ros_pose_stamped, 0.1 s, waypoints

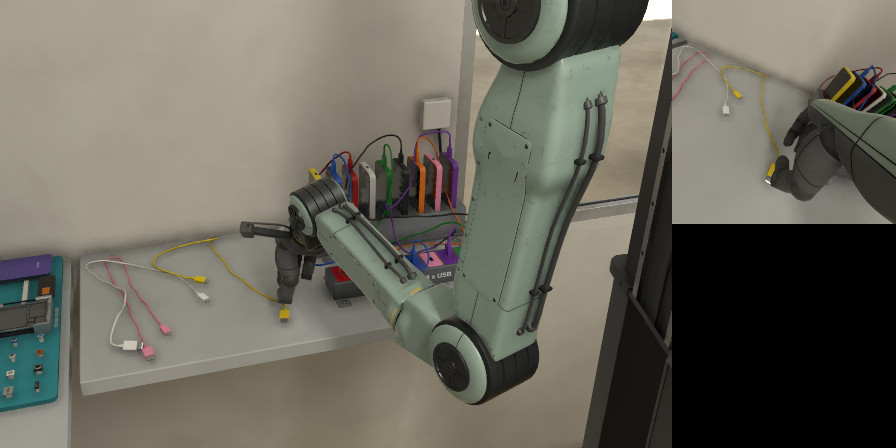R 353 -440 888, 17 1 -98, 4 -100 0, 9, tips 22 36 129, 24 77 130, 8 52 89, -14 48 80. Camera 285 672 1612, -2 -88 -47, -100 2 -1
pose: {position: {x: 0.3529, y: -0.4403, z: 0.8884}, orientation: {x: -0.996, y: -0.018, z: -0.088, w: 0.003}}
gripper: {position: 0.0089}
thumb: {thumb_x: 0.0224, thumb_y: 0.0364, thumb_z: 0.1289}
index: {index_x: 0.0236, index_y: 0.0767, index_z: 0.1302}
middle: {middle_x: 0.0077, middle_y: 0.0523, middle_z: 0.0894}
ring: {ring_x: -0.0136, ring_y: 0.0482, ring_z: 0.0796}

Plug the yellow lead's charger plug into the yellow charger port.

pose: {position: {x: 0.3534, y: -0.4422, z: 0.8942}, orientation: {x: -0.978, y: -0.188, z: -0.089, w: 0.013}}
gripper: {position: 0.0094}
thumb: {thumb_x: 0.0222, thumb_y: 0.0353, thumb_z: 0.1289}
index: {index_x: 0.0236, index_y: 0.0772, index_z: 0.1306}
middle: {middle_x: 0.0074, middle_y: 0.0524, middle_z: 0.0887}
ring: {ring_x: -0.0136, ring_y: 0.0486, ring_z: 0.0795}
